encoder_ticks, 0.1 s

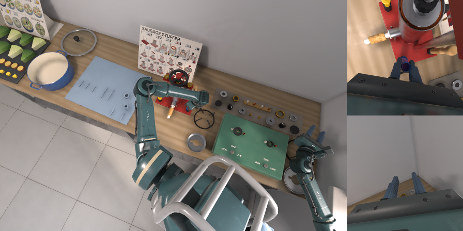R joints 72 60 -74 112 1 -55 82, 629 -282 331, 99 -6 -10, -6 -100 0, 35. L joints 103 47 -122 103 -101 80 -46, 473 306 115, 8 34 -94, 98 -22 1, 20. Torso joints 451. Base. Camera 48 126 1081, 29 20 -93, 61 -79 2
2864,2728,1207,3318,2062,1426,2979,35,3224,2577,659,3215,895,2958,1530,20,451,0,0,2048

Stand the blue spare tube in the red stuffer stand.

2864,2728,1207,3318,2062,1426,2979,35,3223,2575,659,3211,895,2957,1529,38,451,0,0,2048
